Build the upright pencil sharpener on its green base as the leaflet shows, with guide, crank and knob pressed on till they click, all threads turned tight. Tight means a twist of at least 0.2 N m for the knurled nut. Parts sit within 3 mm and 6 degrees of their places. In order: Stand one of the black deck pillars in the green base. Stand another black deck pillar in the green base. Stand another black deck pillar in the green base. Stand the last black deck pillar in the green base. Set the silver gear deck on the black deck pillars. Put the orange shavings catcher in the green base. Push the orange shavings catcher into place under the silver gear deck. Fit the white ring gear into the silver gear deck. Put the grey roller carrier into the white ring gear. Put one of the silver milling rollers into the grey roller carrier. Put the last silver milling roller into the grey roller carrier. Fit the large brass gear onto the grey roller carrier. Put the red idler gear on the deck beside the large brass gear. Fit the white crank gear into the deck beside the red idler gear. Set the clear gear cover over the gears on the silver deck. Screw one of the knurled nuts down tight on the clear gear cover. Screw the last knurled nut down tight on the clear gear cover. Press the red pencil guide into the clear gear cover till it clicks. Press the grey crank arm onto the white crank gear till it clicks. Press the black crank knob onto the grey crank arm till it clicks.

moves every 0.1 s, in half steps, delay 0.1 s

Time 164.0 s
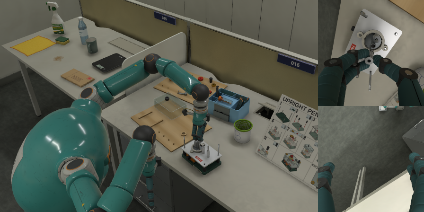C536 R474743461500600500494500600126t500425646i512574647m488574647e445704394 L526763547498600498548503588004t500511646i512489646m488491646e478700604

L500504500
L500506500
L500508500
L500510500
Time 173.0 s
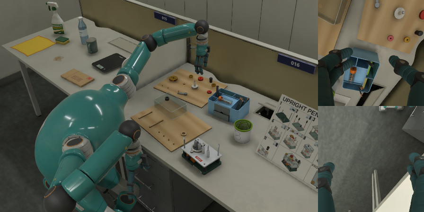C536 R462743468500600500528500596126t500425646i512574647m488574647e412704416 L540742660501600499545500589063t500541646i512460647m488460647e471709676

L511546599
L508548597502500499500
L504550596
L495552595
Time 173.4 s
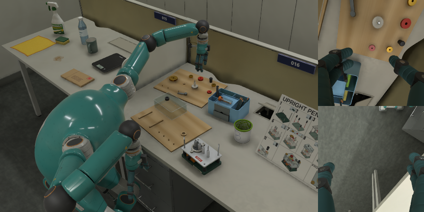C536 R462743468500600500528500596126t500425646i512574647m488574647e412704416 L542753684500600499545501589064t500541646i512460647m488460647e470710677

L488554592504500499500
L477556589
L467556584502500499500
L452556575e478514512
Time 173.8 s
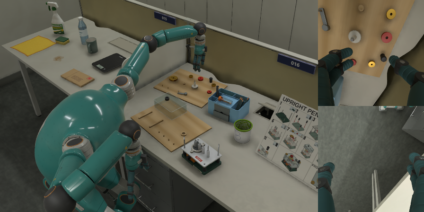C536 R462743468500600500528500596126t500425646i512574647m488574647e412704416 L540765704500600500545500589064t500541646i512460647m488460647e471711677

L437554565
L422550547
L407546532
L404536512
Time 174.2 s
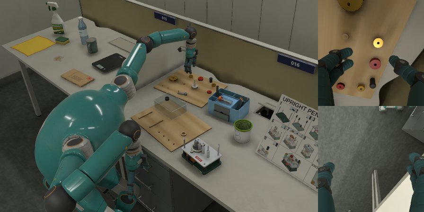C536 R462743468500600500528500596126t500425646i512574647m488574647e412704416 L527777718500600500545500589064t500541646i512460647m488460647e463713680

L404526499e398502516
L417518492e411502508
L437512488e432502502
L465506493
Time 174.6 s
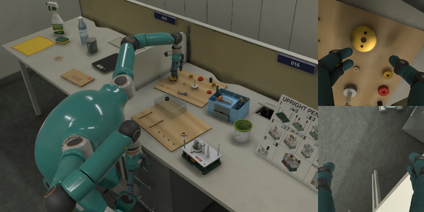C536 R462743468500600500528500596126t500425646i512574647m488574647e412704416 L507784719500600501545499589064t500541646i512460647m488460647e442713683

L489502497
hold
hold
L495518505499498502500
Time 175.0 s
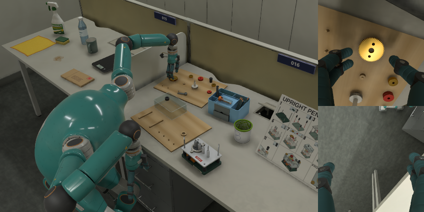C536 R462743468500600500529500596126t500425646i512574647m488574647e412704416 L502784718500600501545499589064t500541646i512460647m488460647e437713683

L490536509499494502500
L493536506
L498524501
L500516500
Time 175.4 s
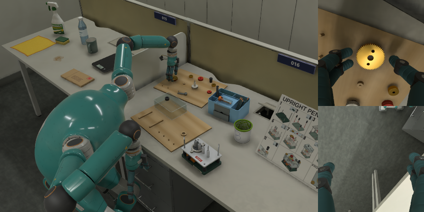C536 R462743468500600500528500596126t500425646i512574647m488574647e412704416 L501790719499600500543501590064t500541646i512460647m488460647e438714684

L500512500
hold
hold
L500500500
L500496500
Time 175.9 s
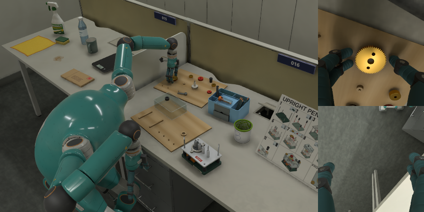C536 R462743468500600500528500596126t500425646i512574647m488574647e412704416 L501792719499600500543501590063t500541646i512460647m488460646e439715684

L500496500m500499500
hold
hold
Lt500496500i500504500m500504500
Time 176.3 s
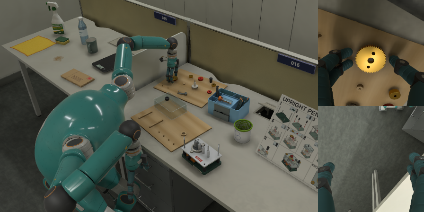C536 R462743468500600500528500596126t500425646i512574647m488574647e412704416 L501792719499600500543500590064t500541646i512460647m488460647e439714684

Lt500495500i500505500m500505500
Lt500495500i500505500m500505500
Lt500495500i500505500m500505500
Lt500495500i500505500m500505500
Lt500494500i500505500m500505500
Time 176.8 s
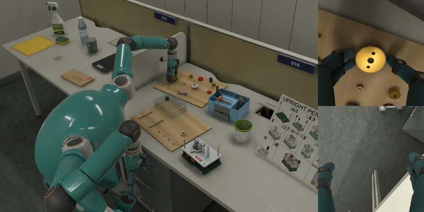C536 R462743468500600500528500596126t500425646i512574647m488574647e412704416 L501792719499600500543500590054t500536646i512465647m488465647e438714684

Lt500494500i500505500m500505500
Lt500499500i500505500m500505500
Lt500498499i500501500m500501500
Lt500494498i500503499m500503499
Lt500490498i500505499m500505499
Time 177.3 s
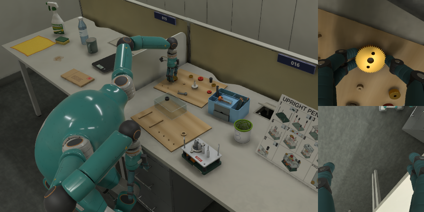C536 R462743468500600500528500596126t500425646i512574647m488574647e412704416 L501792719499600500543500590045t500532646i512470647m488469647e438714684

Lt500489497i500507498m500507498
L500498500t500490498
L500494500
L500486500m500507499
L500478500e494500500
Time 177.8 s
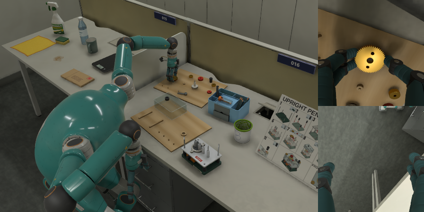C536 R462743468500600500528500596126t500425646i512574647m488574647e412704416 L501792719499600500543501590043t500530645i512470647m488469646e438714684

L500474500e492502500
L500480500
hold
hold
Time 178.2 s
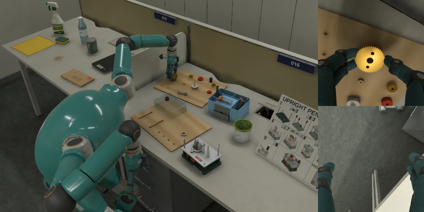C536 R462743468500600500528500596126t500425646i512574647m488574647e412704416 L501787719499600500543500590043t500530645i512470646m488469647e437714684

hold
L503488474500504500500
L508476446500512500500
L511468426500528500500
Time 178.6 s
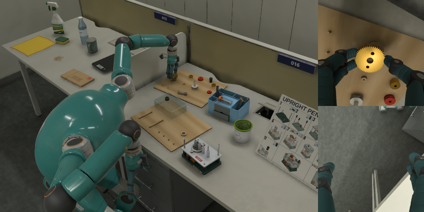C536 R462743468500600500528500596126t500425646i512574647m488574647e412704416 L501785715499600500545500589043t500530645i512470646m488469647e436713683

L512468416498542501500e476494496
L513470403498554501500e479500498
L513470397498560501500e485500498
L514470394498562501500e496498499
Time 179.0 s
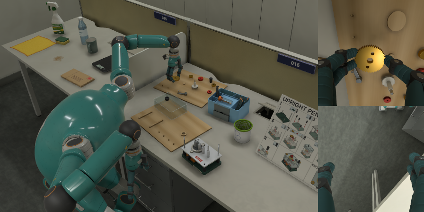C536 R462743468500600500528500596126t500425646i512574647m488574647e412704416 L504778696499600500572500569043t500530645i512470646m488469647e432712683

L514472392498564501500e504500501
L516474392498564501500e515500502
L514476392498564501500e521500502
L514476392498566501500e534504503
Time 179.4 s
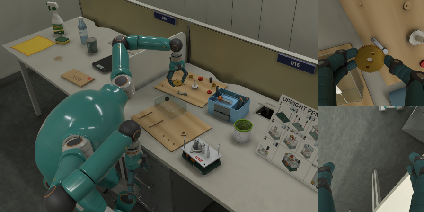C536 R462743468500600500528500596126t500425646i512574647m488574647e412704416 L506773676499600500594500534043t500530645i512470646m488469647e433711683

L516478392498566501500
L516478392498564501500
L513480391498564501500
L513480391498566501500e569502495
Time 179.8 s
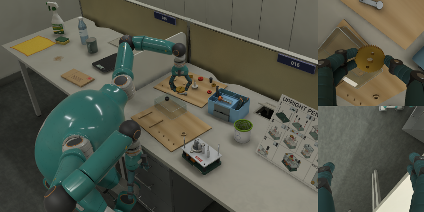C536 R462743468500600500528500596126t500425646i512574647m488574647e412704416 L510768650499600500598501479043t500530645i512470646m488469647e442711683

L514482392498566501500
L514482392498566501500
L513484391498564501500
L513486391498564501500
